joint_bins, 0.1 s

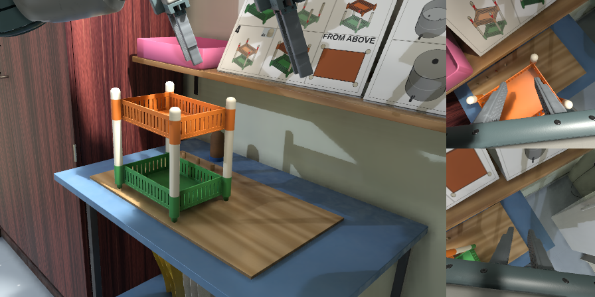R joints 116 60 -103 123 -96 99 -69, 548 -395 1164, 24 -30 -92, -78 -63 0, 31. L joints 92 14 -78 99 77 -86 46, 635 -75 1144, 31 -23 -92, -62 -79 -1, 60. Torso joints 779. Base. Camera -187 -693 1275, 80 50 -34, 55 -84 4

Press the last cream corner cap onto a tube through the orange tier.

128 128 128 128 128 128 128 61 129 131 130 129 133 126 120 119 128 128 128 128
